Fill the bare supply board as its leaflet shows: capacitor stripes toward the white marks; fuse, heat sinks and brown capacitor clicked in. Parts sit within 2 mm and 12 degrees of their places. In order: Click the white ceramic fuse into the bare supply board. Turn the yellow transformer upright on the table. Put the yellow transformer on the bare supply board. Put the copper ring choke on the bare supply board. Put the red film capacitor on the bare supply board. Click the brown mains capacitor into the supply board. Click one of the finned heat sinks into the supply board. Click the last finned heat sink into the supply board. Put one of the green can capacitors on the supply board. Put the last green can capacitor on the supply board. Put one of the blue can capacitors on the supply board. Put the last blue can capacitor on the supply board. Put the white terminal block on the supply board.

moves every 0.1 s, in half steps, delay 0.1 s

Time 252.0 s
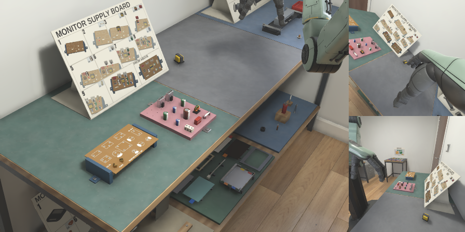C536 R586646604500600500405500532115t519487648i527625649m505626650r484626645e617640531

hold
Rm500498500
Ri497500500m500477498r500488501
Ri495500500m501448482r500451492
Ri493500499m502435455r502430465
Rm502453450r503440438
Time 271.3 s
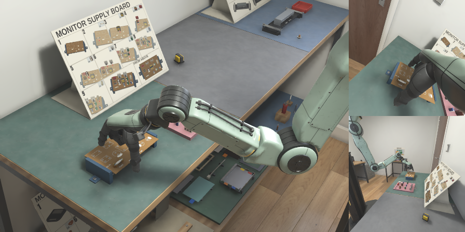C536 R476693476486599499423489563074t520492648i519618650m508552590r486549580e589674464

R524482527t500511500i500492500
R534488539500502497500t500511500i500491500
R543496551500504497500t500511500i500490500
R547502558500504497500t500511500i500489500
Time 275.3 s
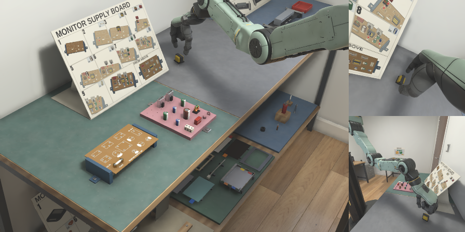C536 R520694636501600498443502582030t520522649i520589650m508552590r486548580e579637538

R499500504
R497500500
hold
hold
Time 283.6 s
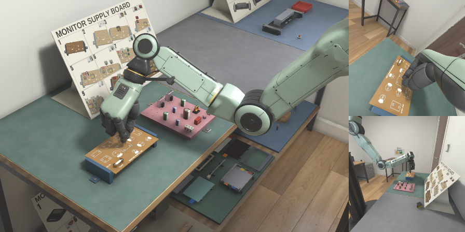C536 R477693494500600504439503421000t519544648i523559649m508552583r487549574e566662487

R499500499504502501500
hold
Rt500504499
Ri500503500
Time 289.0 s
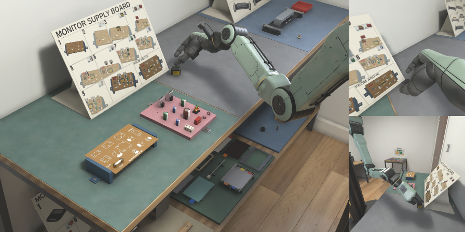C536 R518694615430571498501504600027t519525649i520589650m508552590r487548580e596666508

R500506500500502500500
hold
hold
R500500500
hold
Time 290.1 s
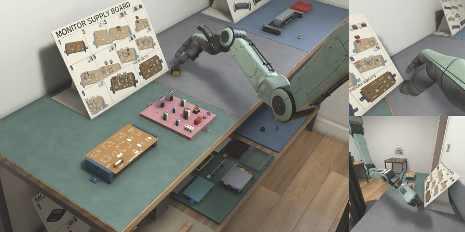C536 R518695616430571500503503600027t519525649i520589650m508552590r487548580e596666508

R497516500
R500526500
R500534500
R500538500
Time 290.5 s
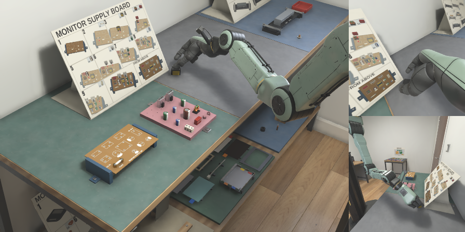C536 R517699616430571500503503600027t519525649i520589650m508552590r487548580e596666508

R501536499
R501532499
R500522500
R500512500
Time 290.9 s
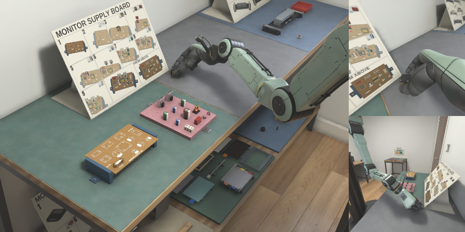C536 R517706616430571500503503600027t519525649i520589650m508552590r487548580e596666507

R500506500
hold
hold
Rt500503500i499499500
Rt500506500i500496500
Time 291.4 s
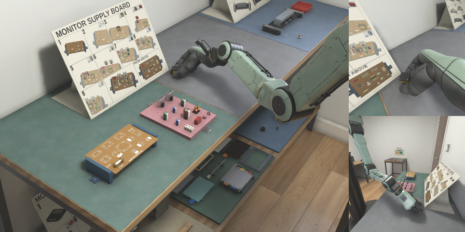C536 R517708616430571500503503600026t519525649i520589650m508552590r487548580e596666507

hold
R500500500500498500500t500505500i500495500
Rt500505500i500495500
Rt500505500i500495500
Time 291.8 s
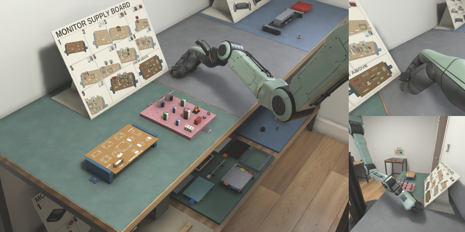C536 R517708616430571499502503600018t520531649i520584650m508552590r487548580e596666508

Rt500505500i501495500
Rt500500499i501495500
Ri501495500
Ri500495500
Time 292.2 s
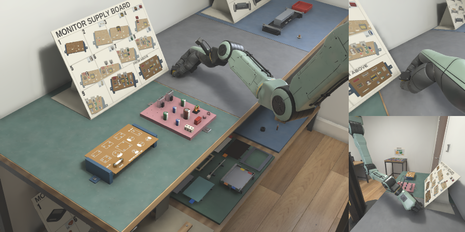C536 R517708616430571499502503600012t520534649i521578650m508552590r487548580e596666508

Rt500503499i500497499
Rt501509499i501493498m500500497r500501497
Rt501515497i502488496m500499496r500500496
Rt501515496i502486496
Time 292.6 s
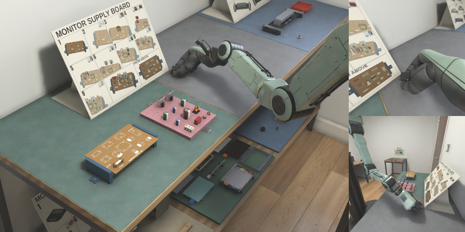C536 R517708616430571499502503600009t520536648i521576650m508552587r487549577e596666508

Rt501515496i502485496m500500496r500500496
Rm500500496
Rm500500496r500500497
Rm500500496r500501497
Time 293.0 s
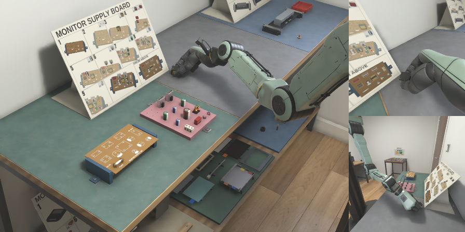C536 R517708616430571499502503600009t520536648i521576650m508552583r487549574e596666508

hold
Rm500500496r500501497
R500494497501500499500
R500486497501500496500m500501497r500501497
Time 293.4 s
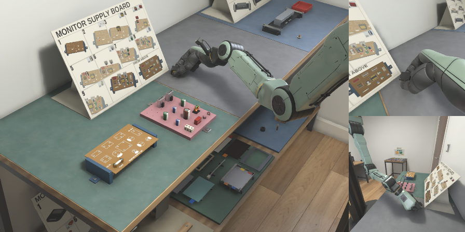C536 R517708616430571500502503600009t519536648i521576650m508552578r487550570e596666507

R499476496500496489500
R499470493500494483500
R500476489501492473500m500501499r500501499
R500486486501490467500
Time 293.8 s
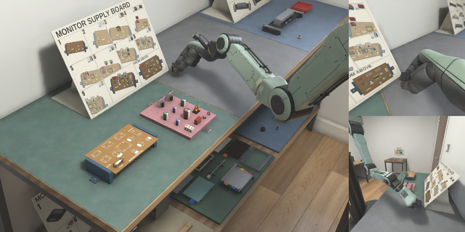C536 R517703614437578498500502600009t519536648i521576650m508553577r487551568e595666508

R497490486503488466500
R499494484504488465500
R499496484504488465500
R497496483504488465500
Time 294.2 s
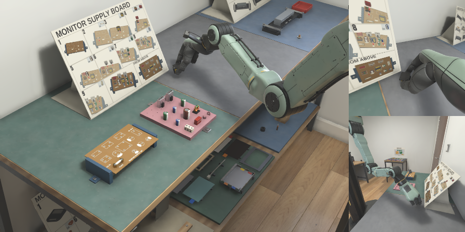C536 R518702611463593496491501600010t519536648i521576650m508554576r487551567e590664510

R497498483505488463500
R497500483507488465500
R497498483508488466500
R497498483508490466500
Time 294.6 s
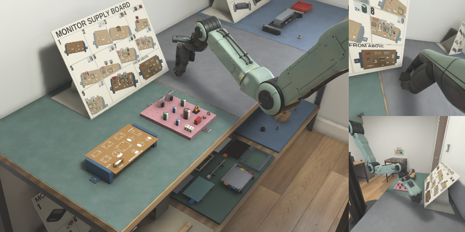C536 R519702607486599499483499599010t519536648i521576650m508554576r487551567e586662510

R497498483510490465500
R498500482510488465500
R498500482510488465500
R498500482511488466500
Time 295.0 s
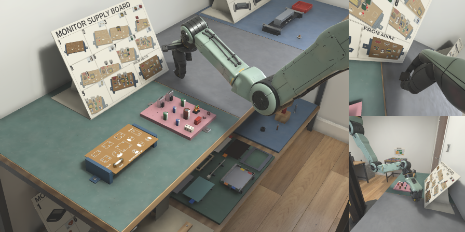C536 R520702604512599506474497597010t519536648i521576650m508554576r487551567e580661508

R497500480513488467500
R498502479514490466500
R497502480514490466500
R498504482513488467500
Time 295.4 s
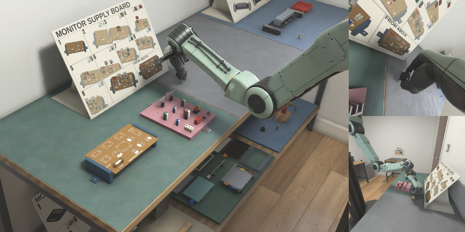C536 R521702600536592518465495594010t519536648i521576650m508554576r487551567e576661504

R500504480515488467500
R500506480517490469500
R500514483515490473500
R501520484511492477500
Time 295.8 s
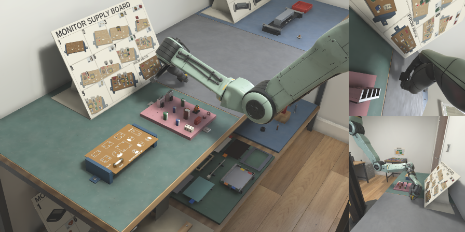C536 R521703597554578531456494590010t519536648i521576650m508554576r487551567e574662500

R501518490507494484500
R500512494506496491500
hold
hold
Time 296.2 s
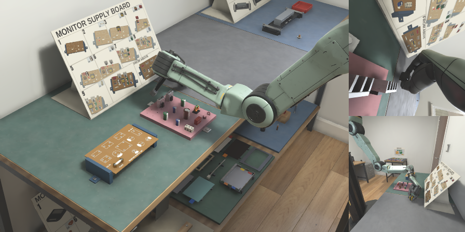C536 R522706595560570538452494588010t519536648i521576650m508554576r487551567e573663497

R500500500500500500500
hold
hold
R500502500
R501506501
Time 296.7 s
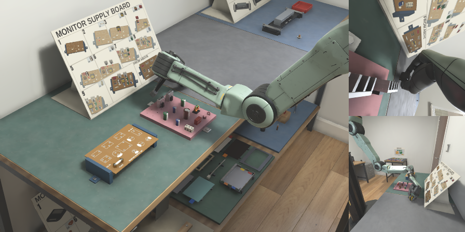C536 R522706595560570538452494588010t519536648i521576650m508554576r487551567e573663497

R501506501
R500504500t501511497i501489497
Rt500504499i500496499
Rt500499500i500501500
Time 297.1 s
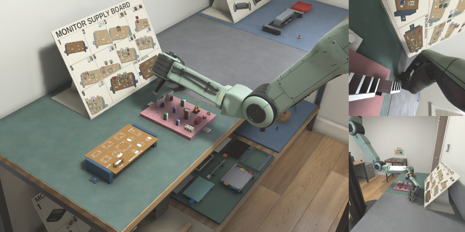C536 R522707595560570538452494588010t519536648i521576650m508554576r487551567e573663497

hold
Rt500499500i500501500
hold
Rt501497500i500503500
Rt501493500i499507499m500499503r500499503
Rt501490500i499509499m500500505r500498507
Rt500493500i499507500m500501508r500498509
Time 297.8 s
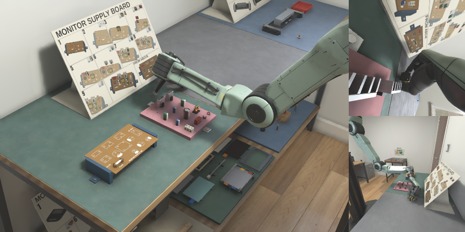C536 R522708595560570538452494588019t520530648i520582650m508553578r487551569e573663497

Rt500497500m500500507r500498508
Rm500500507r500499505
Rm500500503
R500496500494500503500m499500503r500500501
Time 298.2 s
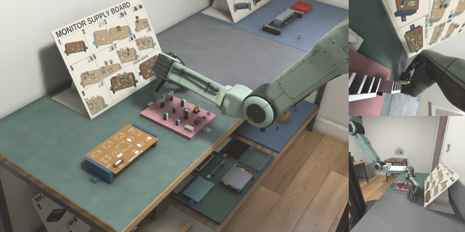C536 R522708595560570538452494588027t520525648i519588650m508553587r487548579e573663497

R501492501489500509500r500500501
R503492503486500520500
R506496503485498527500m500500502
R507496501482498530500
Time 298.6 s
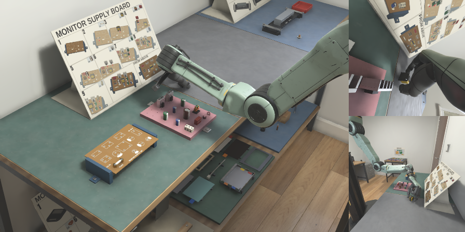C536 R522707595552579532452496588027t520525648i520588650m508553588r487548579e575663498

R506494503480500531500
R507494504480502534500
R507498504480500534500
R507498504482500533500
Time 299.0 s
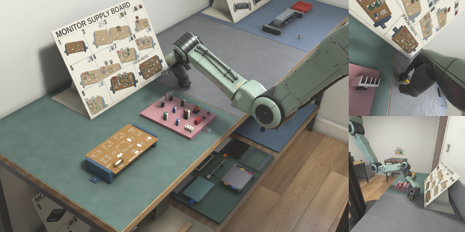C536 R522706595531593519453498588027t520525648i520588650m508553590r487548580e581665499

R507498504482500533500
R507498504482500533500
R509500506480500534500
R509500506480500534500
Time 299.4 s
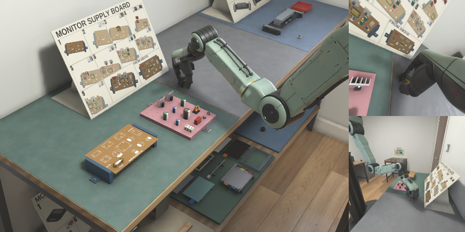C536 R523706596504600504453499588027t520525648i520588650m508553590r487548580e589667502

R509500506480500531500
R507500504480500531500
R507502504480502534500
R508504503480502534500
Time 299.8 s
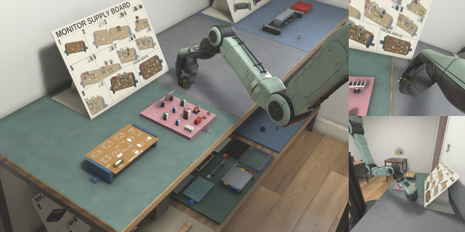C536 R523706596480597489453500588027t520525648i520588650m508553590r487548580e594667504

R510502504482500533500
R507502504482500533500
R507504504482500533500
R507506504482500533500
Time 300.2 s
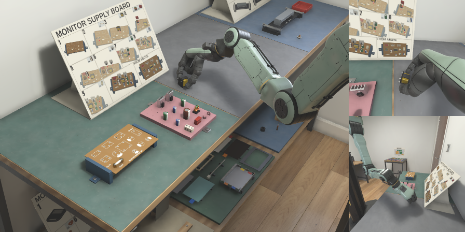C536 R524707596459588477453501588027t520525648i520588650m508553590r487548580e598667506

R507506504482500533500
R506506503480500531500
R504504501482500530500
R504504501486502523500
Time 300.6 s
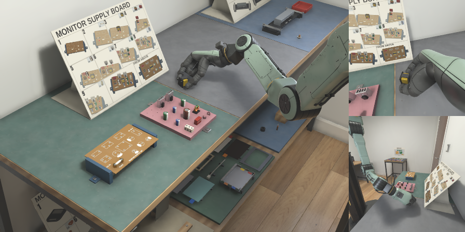C536 R524707597438570464452503588027t520525648i520588650m508553590r487548580e602666510

R504502501492502514500
hold
hold
R500502500500500500500
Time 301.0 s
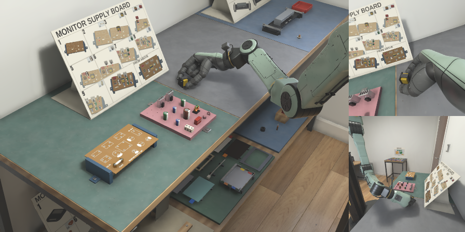C536 R524707597434564462453503588027t520525648i520588650m508553590r487548580e603666511

hold
R500500500
Rt500501500i500498500
Rt500505500i500494500
hold
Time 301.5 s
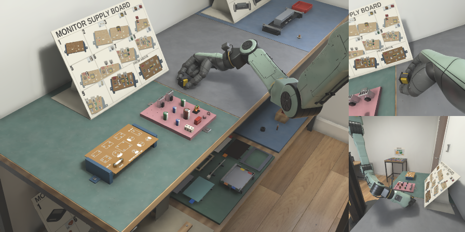C536 R524707597434564462453503588026t520525648i520587650m508553590r487548580e603666511

Ri501494500
Rt500503500i501494500
Rt500503500i501494500
Rt500503500i500494500
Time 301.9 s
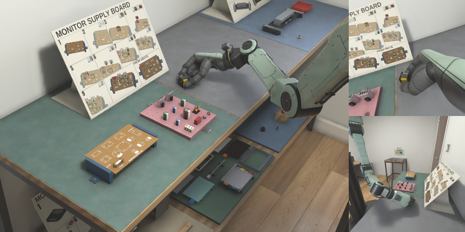C536 R524707597434564462453503588016t520531649i521579650m508553590r487548580e603666511

Rt500504500i500494500
Rt500504500i500499500
Rt499500500i500498499
Rt500504499i501492498m500500499r500500499
